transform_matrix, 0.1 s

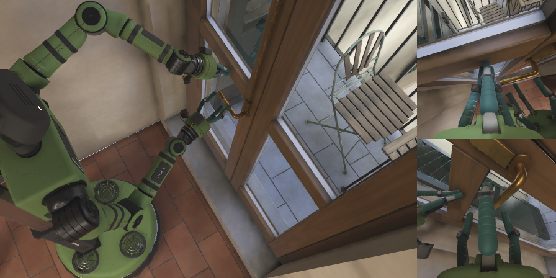R 643 -15 1100, 96 26 7, 26 -84 -47, 71. L 700 56 1171, 75 -12 -65, 6 -96 26, 3. Camera 235 -517 2384, 22 29 -93, 86 -50 4
right matrix: 0.067 0.261 0.963 0.643 -0.472 -0.842 0.261 -0.015 0.879 -0.472 0.067 1.100; gripper: 0.071
left matrix: 0.658 0.064 0.750 0.700 0.235 -0.964 -0.124 0.056 0.715 0.259 -0.650 1.171; gripper: 0.003

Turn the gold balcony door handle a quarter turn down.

right matrix: 0.120 0.222 0.968 0.675 -0.485 -0.837 0.252 -0.005 0.866 -0.500 0.008 1.093
left matrix: 0.652 0.062 0.756 0.709 0.234 -0.964 -0.123 0.056 0.721 0.257 -0.643 1.170; gripper: 0.007
